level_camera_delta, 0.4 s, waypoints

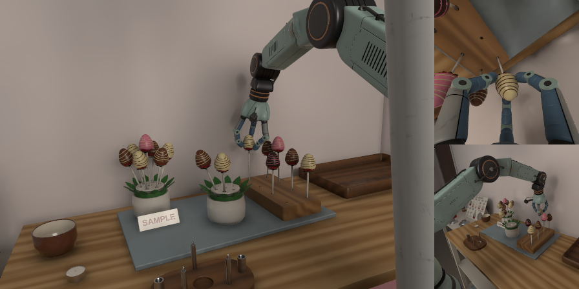R 93 234 1037, -20 96 18, -73 -27 63, 36, tips 0 -26 146, 22 13 146, -22 13 146. Base. Camera 415, -1 22 98, 100 5 0

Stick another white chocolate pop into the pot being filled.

R467433467492496492485t500505498i494496498m505498498 B500500500
